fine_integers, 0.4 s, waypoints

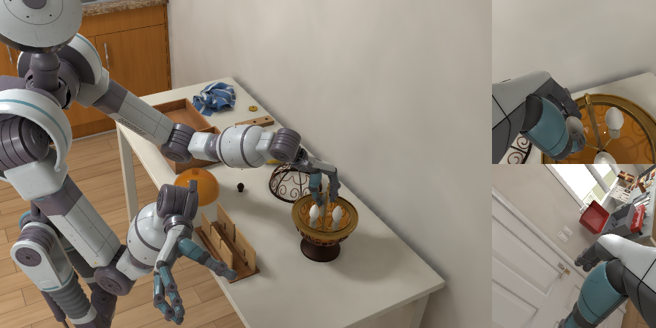R 489 -588 479, 69 -68 -25, -70 -72 0, 119, tips 21 -14 152, 30 130 154, 6 130 155. L 834 74 184, 16 -23 -96, -81 -58 0, 23, tips 23 -36 153, 33 -80 154, 9 -80 153. Base. Camera 558 -1369 1379, 1 80 -59, 100 1 2
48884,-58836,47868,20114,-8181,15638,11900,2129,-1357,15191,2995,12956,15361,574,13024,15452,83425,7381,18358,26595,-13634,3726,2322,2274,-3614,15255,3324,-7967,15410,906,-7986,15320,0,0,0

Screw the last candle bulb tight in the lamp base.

48983,-58766,47870,20114,-8177,15625,11900,2124,-1353,15192,2996,12954,15362,572,13023,15453,83555,7678,18341,18724,-22259,2738,800,2197,-5131,14859,3215,-7156,15216,893,-7414,15145,18,-6,4
